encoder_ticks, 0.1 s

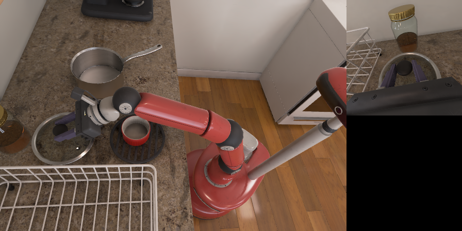R joints 27 19 -29 60 32 46 155, 550 -456 979, 72 -50 -49, -57 -82 -1, 40. Torso joints 186. Camera 606 -81 1556, -49 -26 -83, -65 75 15
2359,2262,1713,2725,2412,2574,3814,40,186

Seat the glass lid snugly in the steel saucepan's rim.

2381,2269,1696,2637,2404,2649,3845,31,187
